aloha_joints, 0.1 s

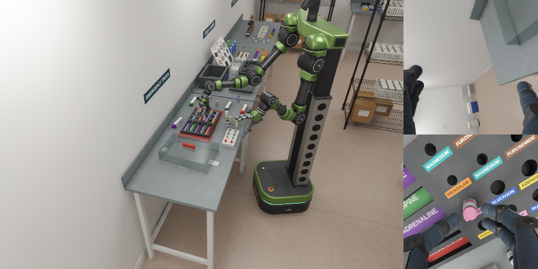R joints -10 34 59 21 -60 144, 711 -80 84, -2 -2 -100, -77 -64 3, 29, tips 0 -23 145, 12 22 147, -12 22 147. L joints 25 0 135 -1 -104 -2, 529 431 317, 86 40 -33, -31 -11 -94, 126, tips 0 75 145, 12 -74 147, -12 -74 147. Torso joints 736. Base. Camera 852 1838 1364, -5 -79 -61, -100 7 -2
[0.438, -0.008, 2.363, -0.016, -1.812, -0.029, 1.00, 0.000, 0.075, 0.145, 0.012, -0.074, 0.147, -0.012, -0.074, 0.147, -0.168, 0.600, 1.025, 0.370, -1.050, 2.522, 0.23, 0.000, -0.023, 0.145, 0.012, 0.022, 0.147, -0.012, 0.022, 0.147, 0.736, 0.000, 0.000, 0.000]

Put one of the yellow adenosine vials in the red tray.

[0.438, -0.009, 2.365, -0.016, -1.813, -0.029, 1.00, 0.000, 0.075, 0.145, 0.012, -0.074, 0.147, -0.012, -0.074, 0.147, -0.183, 0.485, 1.320, 0.332, -1.217, 2.607, 0.23, 0.000, -0.024, 0.145, 0.012, 0.023, 0.147, -0.012, 0.023, 0.147, 0.736, 0.000, 0.000, 0.000]
